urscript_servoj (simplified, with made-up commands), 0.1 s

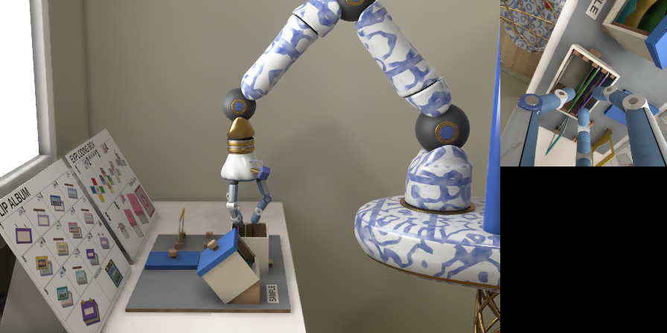R joints -14 30 5 110 -3 43 -1, 463 133 121, -5 0 -100, 93 37 -5, 29, tips 0 -22 147, 20 11 147, -20 11 147. Torso joints 524. Base. Camera -2 1423 528, 32 -92 -21, -94 -33 1
servoj([-0.2359, 0.5300, 0.0932, 1.9180, -0.0507, 0.7452, -0.0232])
rq_move(202)
set_thumb([0.000, -0.022, 0.147])
set_index([0.020, 0.011, 0.147])
set_middle([-0.020, 0.011, 0.147])
set_torso([0.524])
set_base([0.000, 0.000, 0.0000])

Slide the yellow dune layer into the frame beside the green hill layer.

servoj([-0.2148, 0.5275, 0.0925, 1.9079, -0.0503, 0.7276, -0.0460])
set_thumb([0.000, -0.023, 0.147])
set_middle([-0.019, 0.011, 0.146])
